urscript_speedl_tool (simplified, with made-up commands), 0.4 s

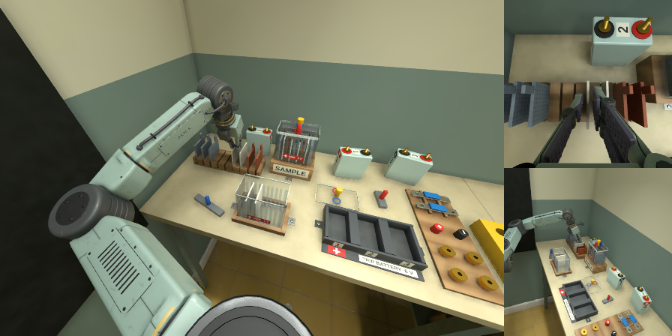R -61 396 569, 13 91 39, 95 0 -31, 16. Base. Head -2 42. Camera 496, 0 67 74, 100 0 0

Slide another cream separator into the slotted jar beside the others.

speedl(in_tool([-0.002, 0.001, 0.000, 0.00, 0.00, 0.00]), a=5)
rq_move(255)
set_base([0.000, 0.000, 0.000])
set_head([0.00, 0.00])
